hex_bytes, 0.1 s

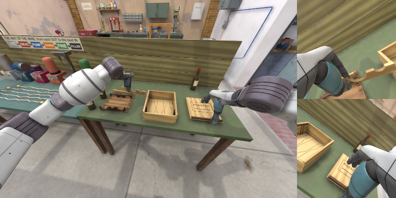R 323 382 369, 0 99 11, 6 -11 99, 119, tips 21 -14 152, 30 130 154, 6 130 155. L -150 415 627, 1 100 6, -10 6 -99, 0, tips 22 -47 153, 25 -69 155, 9 -56 78. Base. Camera 554, 0 63 77, 100 0 0

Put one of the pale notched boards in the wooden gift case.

8008008008008008000008008008008008008008008008009297ED7FD7FF8057D5FFF800800800800800800800800800800800800
